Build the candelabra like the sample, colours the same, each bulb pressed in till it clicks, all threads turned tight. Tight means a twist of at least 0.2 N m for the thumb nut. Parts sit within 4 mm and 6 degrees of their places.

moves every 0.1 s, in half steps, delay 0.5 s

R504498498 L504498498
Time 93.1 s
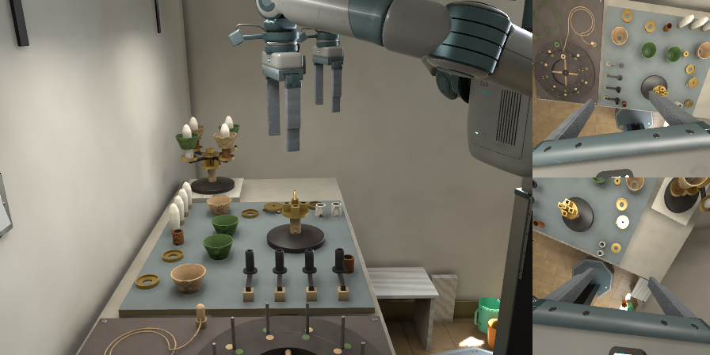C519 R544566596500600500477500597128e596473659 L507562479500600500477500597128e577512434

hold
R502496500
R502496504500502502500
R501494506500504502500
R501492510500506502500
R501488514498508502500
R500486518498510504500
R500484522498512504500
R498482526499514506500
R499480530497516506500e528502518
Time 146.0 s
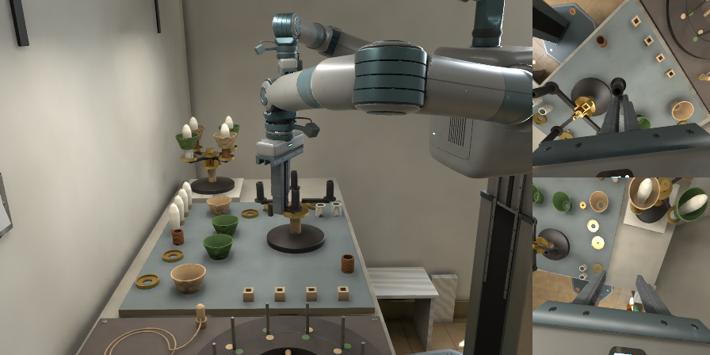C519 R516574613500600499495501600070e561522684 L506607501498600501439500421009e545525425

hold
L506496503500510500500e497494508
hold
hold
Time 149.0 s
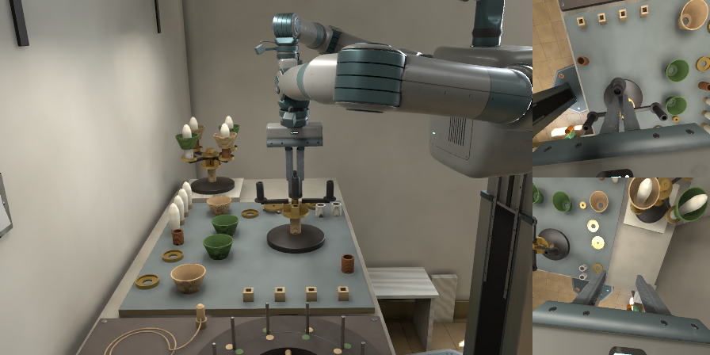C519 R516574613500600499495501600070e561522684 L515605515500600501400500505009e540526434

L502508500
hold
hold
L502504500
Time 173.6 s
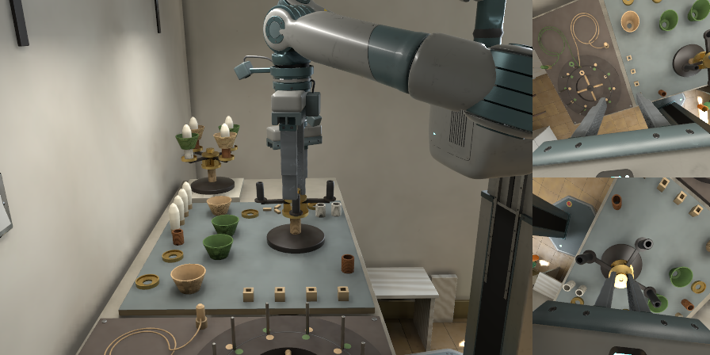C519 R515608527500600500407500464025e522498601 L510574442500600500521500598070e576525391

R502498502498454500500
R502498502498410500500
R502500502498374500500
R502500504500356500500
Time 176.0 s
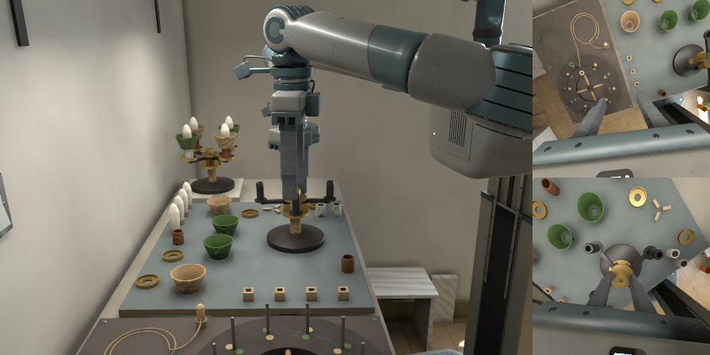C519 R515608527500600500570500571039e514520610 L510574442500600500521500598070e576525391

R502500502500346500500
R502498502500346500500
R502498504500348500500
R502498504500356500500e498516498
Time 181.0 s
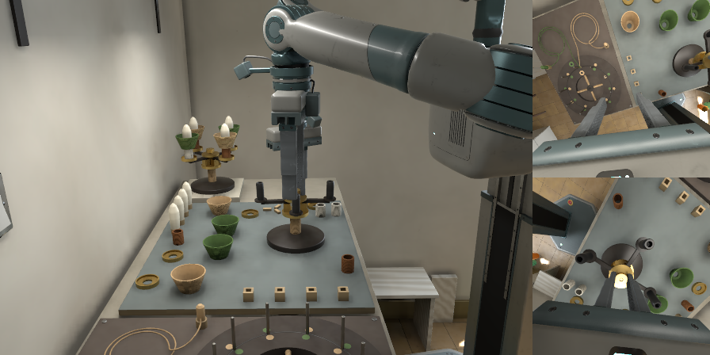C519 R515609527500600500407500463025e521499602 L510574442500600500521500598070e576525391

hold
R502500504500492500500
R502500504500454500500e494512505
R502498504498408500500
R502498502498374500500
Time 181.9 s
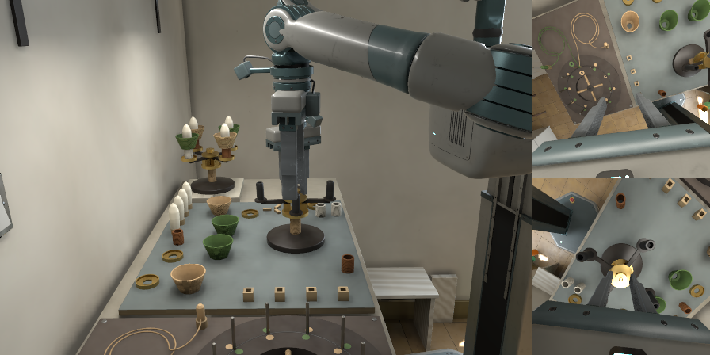C519 R515608527500600500412501453039e521500602 L510574442500600500521500598070e576525391

R502498502500348500500
R502500502500348500500e489534509
R502498502498348500500
R502500504498348500500
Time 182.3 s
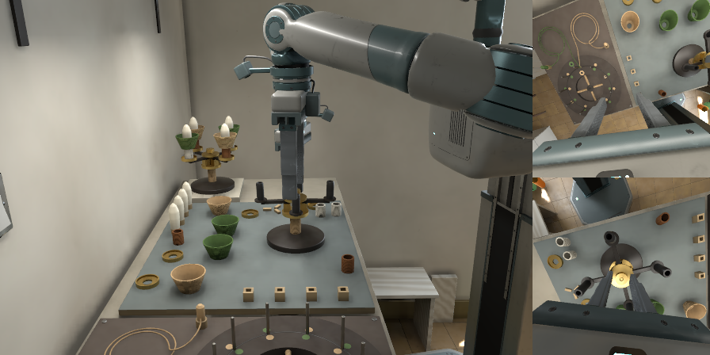C519 R515608527500600500468500405039e519505605 L510574442500600500521500598070e576525391

R502498502498346500500
R502500504500346500500e491534507
R502498502500346500500
R500498502500348500500
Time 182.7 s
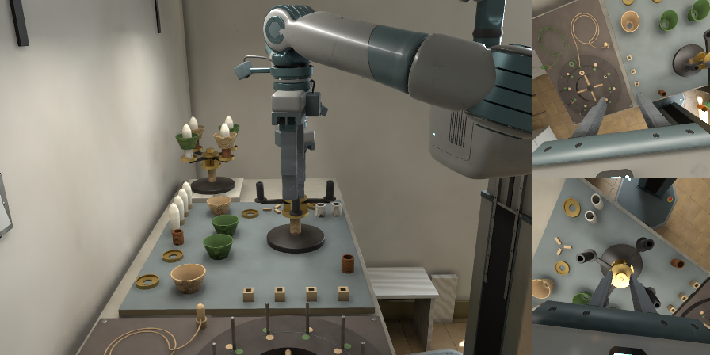C519 R515608527500600501548500412039e517511607 L510574442500600500521500598070e576525391

R502498502500348500500e494524503
R502498502500348500500
R502498502500346500500
R502500502500346500500
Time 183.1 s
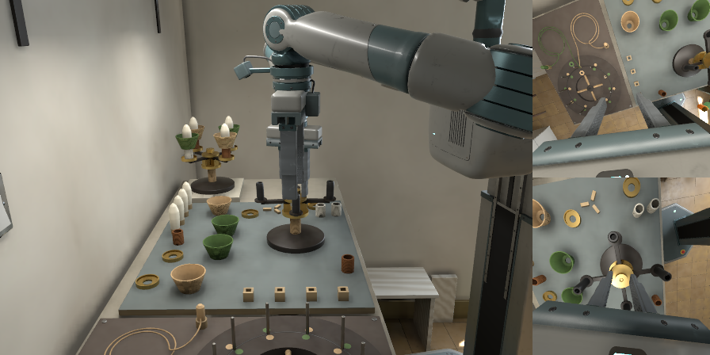C519 R515608528500600500597500476039e516516609 L510574442500600500521500598070e576525391

R500498504500346500500e495526507
R502498504500348500500
R502498504500348500500e496518502
R502498502500348500500
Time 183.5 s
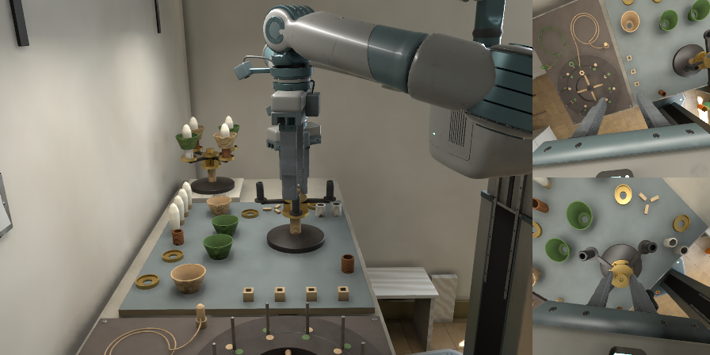C519 R515608527500600500584500555039e515519610 L510574442500600500521500598070e576525391

R502500502500346500500
R502500502500346500500e496522500
R502498502500346500500
R502498502500348500500
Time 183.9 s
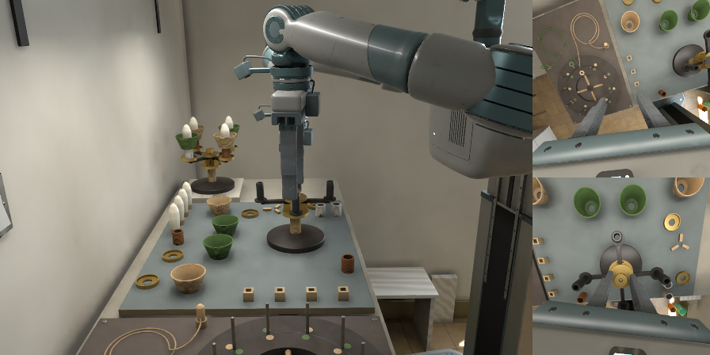C519 R515608528500600500506500600039e514524611 L510574442500600500521500598070e576525391

R502498502500356500500e498514498
R502498502500394500500
R500498502500438500500
R502498502
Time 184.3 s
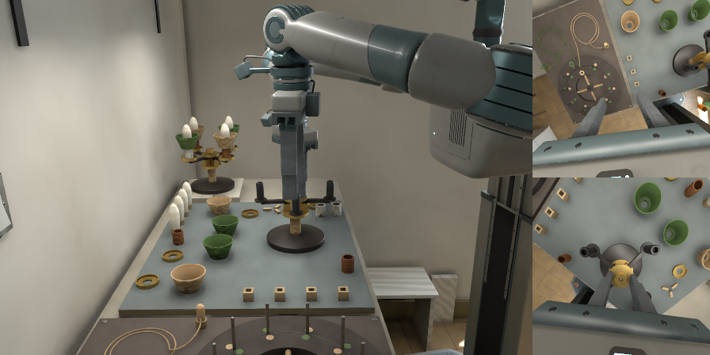C519 R515608528500600500438500578039e513526611 L510574442500600500521500598070e576525391

R502498502500490500461
hold
hold
hold
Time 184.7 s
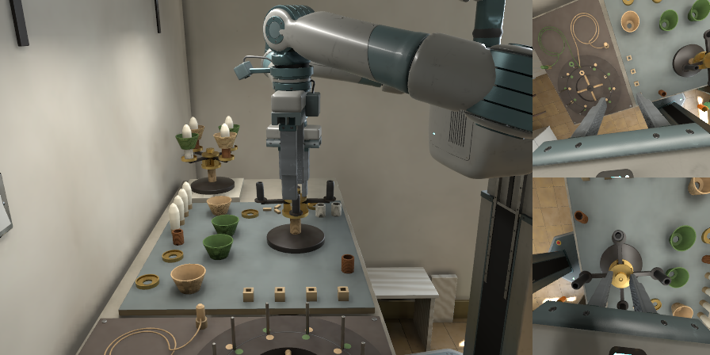C519 R515608527500600500402500519039e513528611 L510574442500600500521500598070e576525391

hold
hold
R500498502500546502500
R500498502500592502500
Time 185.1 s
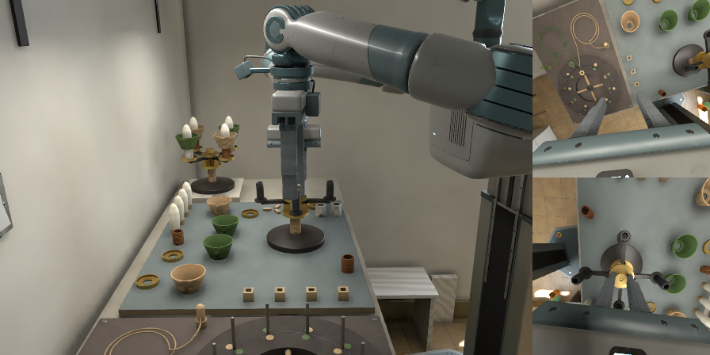C519 R515608527501600500401500512025e513528611 L510574442500600500521500598070e576525391

R500498502500630502500
R500498502500646502500e502486498
R500498502500652502500
R500498502500652502500e503478494
R500498502500654502500
R500498504500654502500
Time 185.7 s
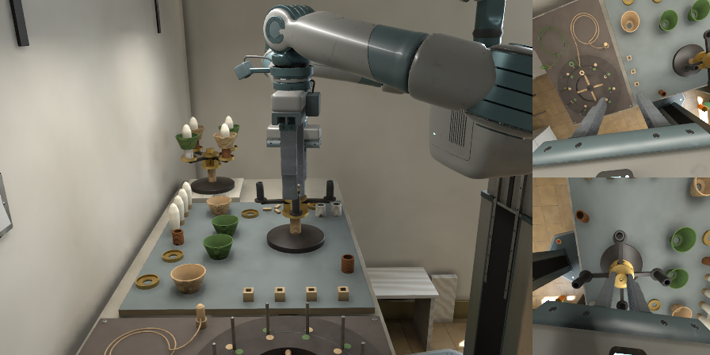C519 R515608527500600500404500529025e513528611 L510574442500600500521500598070e576525391

R500498504500654500500e503480494
R500498504500654500500
R500498504500654500500
R500498504502654500500
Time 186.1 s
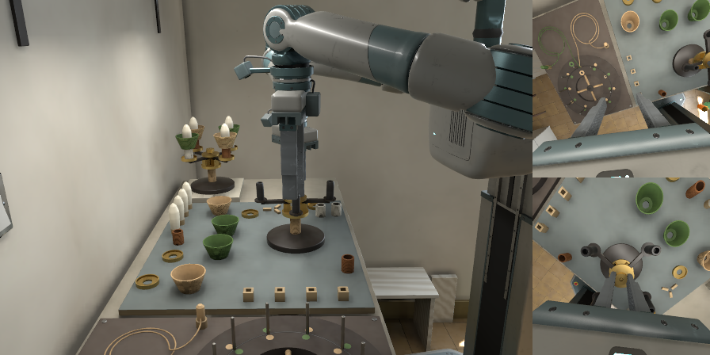C519 R516608527500600500454500589025e513526611 L510574442500600500521500598070e576525391

R500498504502654500500e503480490
R500498504502654500500
R500498504502654500500e505474491
R500498504500654500500
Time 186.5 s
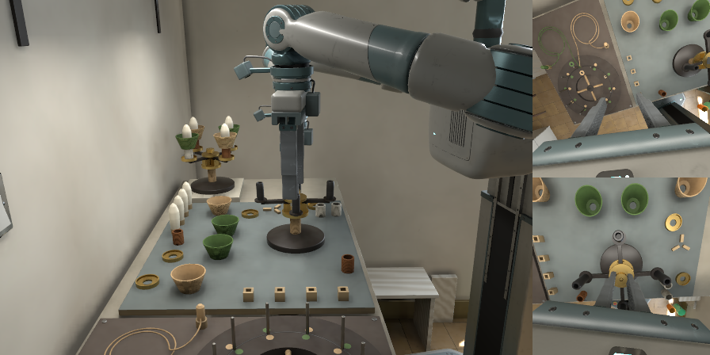C519 R516608527500600500534500594025e514523611 L510574442500600500521500598070e576525391

R500498504500654500500
R500498504500654500500e507472487
R500498504500654500500
R500498504500654500500
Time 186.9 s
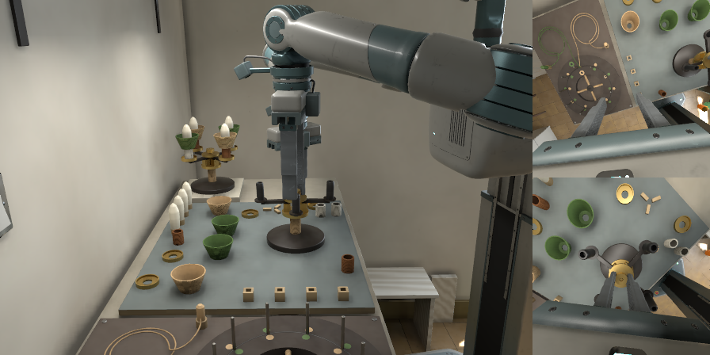C519 R515608527500600500592500539025e515519610 L510574442500600500521500598070e576525391

R500498504500654500500e509470485
R500498504500654500500
R500498504500654500500
R500498504500654500500e511468483
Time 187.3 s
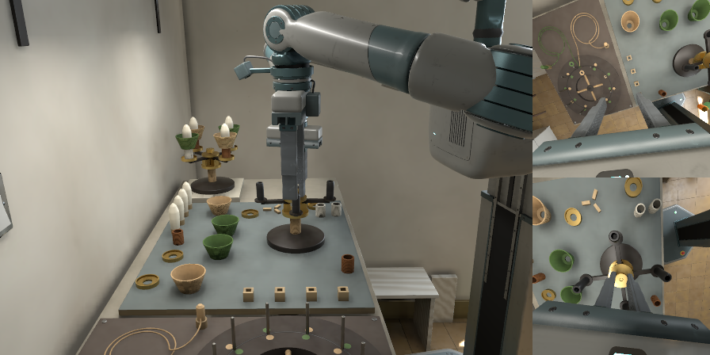C519 R515608527500600500591500459025e516515609 L510574442500600500521500598070e576525391

R500498504500654500500
R500498504500654500500
R500496504500654500500e514462479
R500496504500646500500
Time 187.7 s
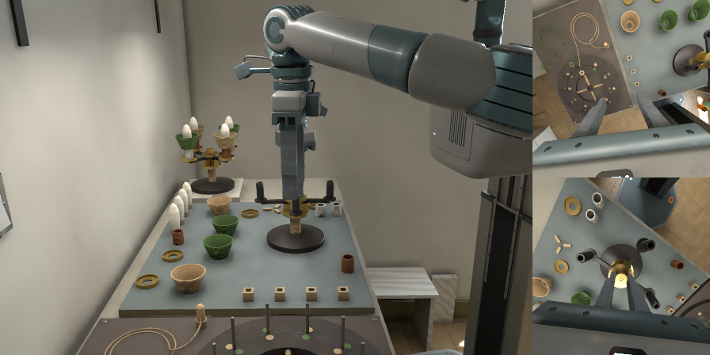C519 R515609527500600500521500402025e517509606 L510574442500600500521500598070e576525391

R500496504500608500500
hold
hold
hold
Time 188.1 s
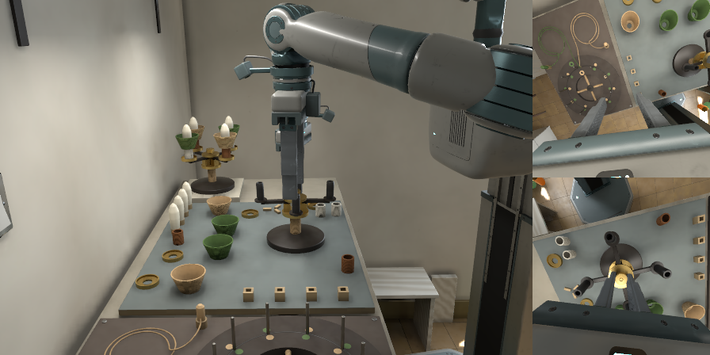C519 R515609527500600500451500413025e519505605 L510574442500600500521500598070e576525391

hold
hold
R500496502500500500514
hold
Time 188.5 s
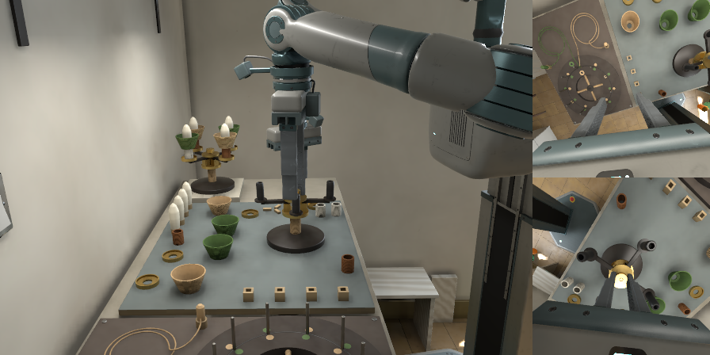C519 R515609527500600500408500460025e521500602 L510574442500600500521500598070e576525391

hold
hold
R504500504500492500500
R504500504500454500500
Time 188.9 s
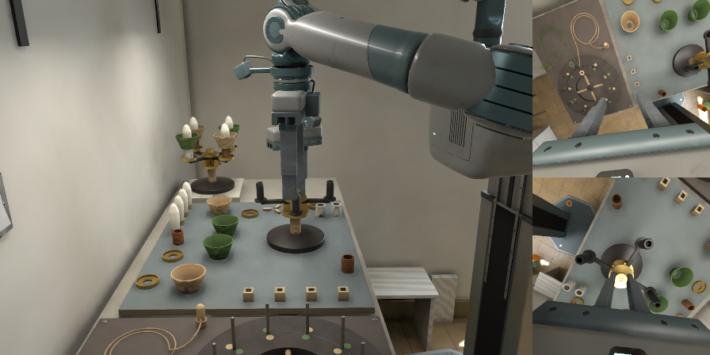C519 R515609527500600500407500464025e521499602 L510574442500600500521500598070e576525391

R502498504500410500500
R502498502500374500500
R500498502500356500500e483540516
R502500502500350500500
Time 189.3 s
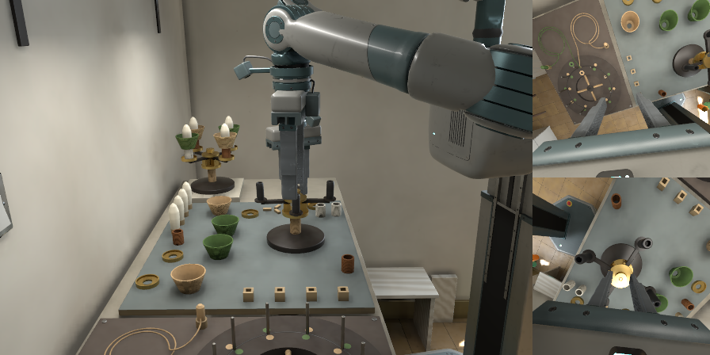C519 R515608527500600500407500463039e521499602 L510574442500600500521500598070e576525391

R502498502500348500500
R502498502498348500500
R502498502498348500500e489536515
R502500504500348500500
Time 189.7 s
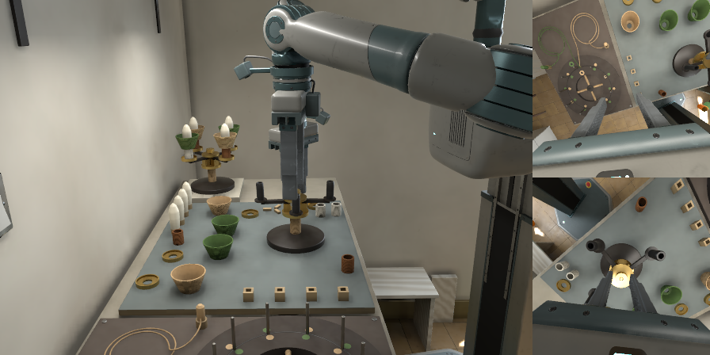C519 R515608527500600500433500426039e520503604 L510574442500600500521500598070e576525391

R502500502500346500500
R502498502500346500500
R500498502500346500500e491532509
R502498504500348500500
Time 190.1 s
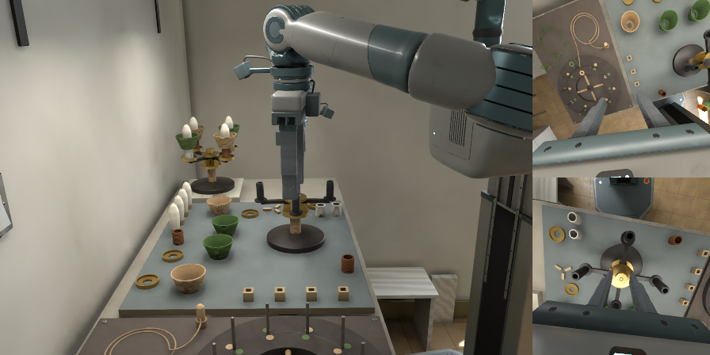C519 R515608527500600500509500400039e517508606 L510574442500600500521500598070e576525391

R502498504500348500500
R502498502500348500500e493530509
R502500502500348500500
R500498502500346500500e494524505
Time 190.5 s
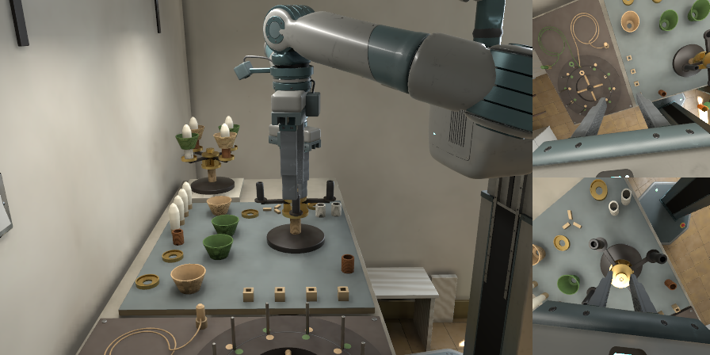C519 R515608527500600500585500448039e516515608 L510574442500600500521500598070e576525391

R502500502500346500500
R502498502500346500500
R502498502500348500500e496522502
R502498502500348498500
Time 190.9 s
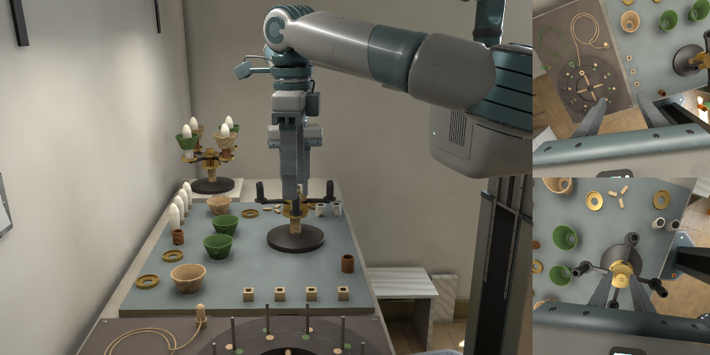C519 R515608528500600500599500517039e515518609 L510574442500600500521500598070e576525391

R500498502500348500500
R502498502500348500500e496520500
R502500504500346500500
R502498504500346500500
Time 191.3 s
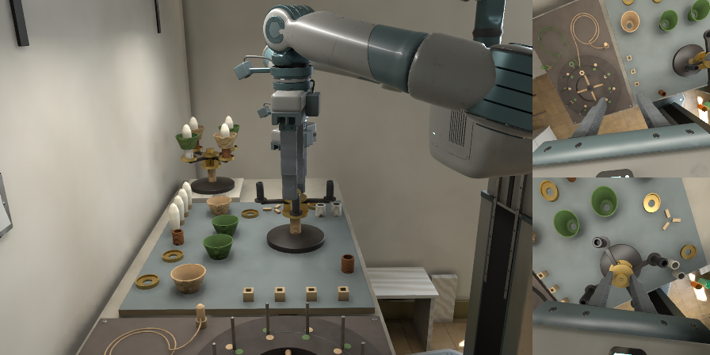C519 R515608527500600500554500584039e514522610 L510574442500600500521500598070e576525391

R502498504500346500500
R502498502500348500500e496520502
R502500502500354500500
R502500502500394500500
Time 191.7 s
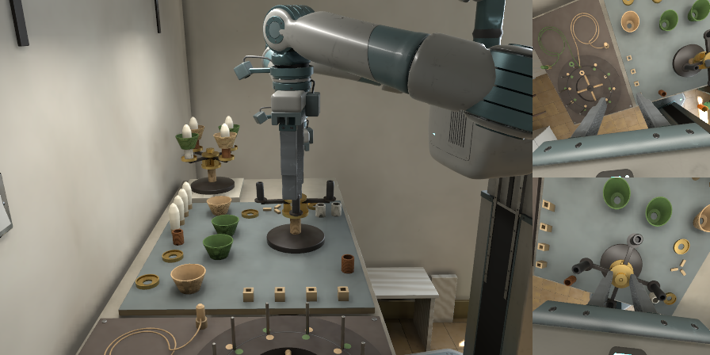C519 R515608527500600500465500594039e514525611 L510574442500600500521500598070e576525391

R502498502500438500500
hold
R502498502500490502461
hold
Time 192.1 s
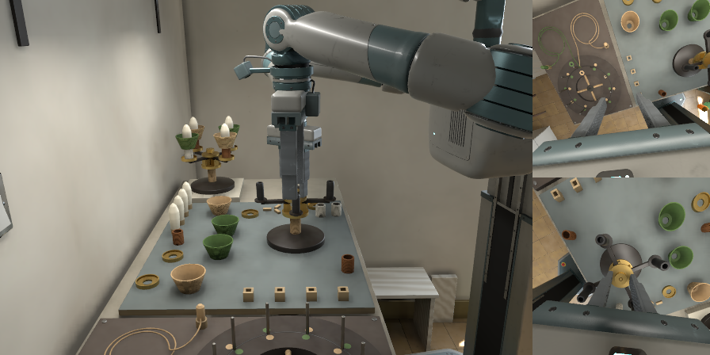C519 R515608528500600500412500547039e513528612 L510574442500600500521500598070e576525391

hold
hold
hold
hold
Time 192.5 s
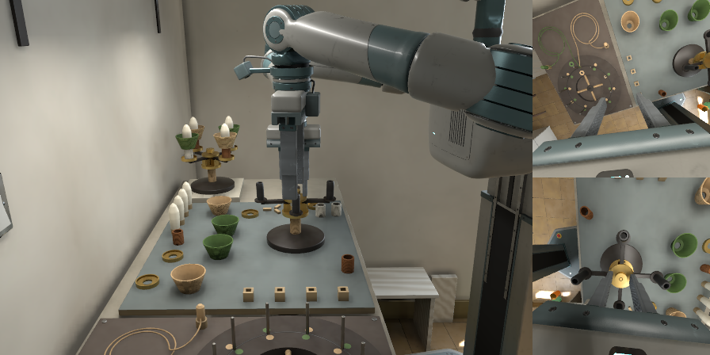C519 R515608527500600500401500512030e513529612 L510574442500600500521500598070e576525391

R500498502500546500500e502492496
R500498502500592500500
R500498502500630500500
R500498502500646500500
R500498502500652500500e502484498
R500498502500654500500
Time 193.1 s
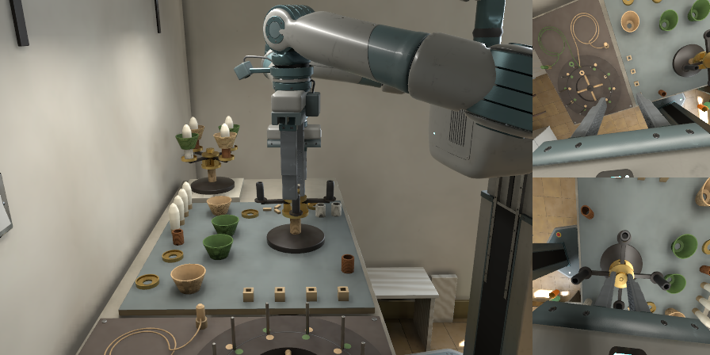C519 R515608527500600500401500516025e513529611 L510574442500600500521500598070e576525391

R500498502500654500500
R500498502500654500500e503478494
R500498502500654502500
R500498504500654502500
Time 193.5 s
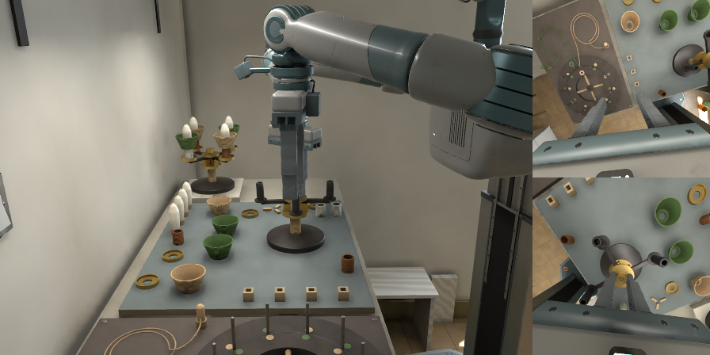C519 R516608527500600500429500570025e513528611 L510574442500600500521500598070e576526391

R500498504500654500500
R500498504500654500500e504482496
R500498504500654500500
R500498504500654500500
